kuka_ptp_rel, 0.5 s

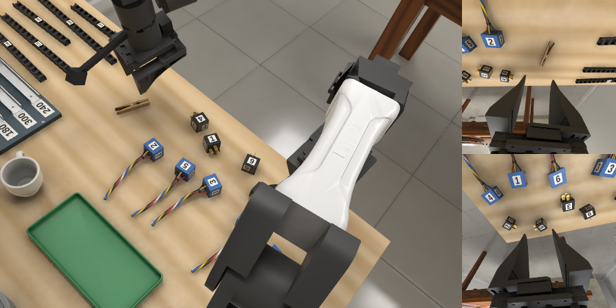R joints 10 34 61 77 93 13, 462 -229 116, 15 -3 -99, 6 100 -2, 48. L joints 24 25 77 65 96 11, 429 146 104, 25 0 -97, 21 98 6, 48. Camera 84 -278 699, 49 27 -83, 65 -74 15

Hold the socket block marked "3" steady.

R: PTP_REL {A1 0.85, A2 0.57, A3 -0.64, A4 -1.25, A5 0.87, A6 2.83}
R: GRIP(48.3)
L: PTP_REL {A1 15.37, A2 1.34, A3 0.00, A4 -10.73, A5 5.48, A6 7.61}
L: GRIP(48.3)
